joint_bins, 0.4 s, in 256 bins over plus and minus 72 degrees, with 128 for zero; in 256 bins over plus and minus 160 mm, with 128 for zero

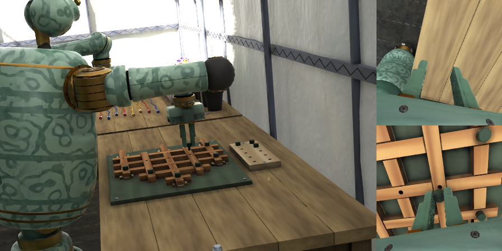R joints 104 43 -99 114 -123 99 -18, 467 -174 57, 1 0 -100, 86 -52 1, 15. L joints 111 55 -90 99 136 -119 -37, 523 303 158, 0 0 -100, 85 -53 0, 37. Torso joints 236. Base. Camera -740 -1434 515, 68 70 -23, 70 -71 -10

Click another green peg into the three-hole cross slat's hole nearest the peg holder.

124 128 127 127 126 125 129 1 128 128 128 128 128 128 128 85 128 128 128 128
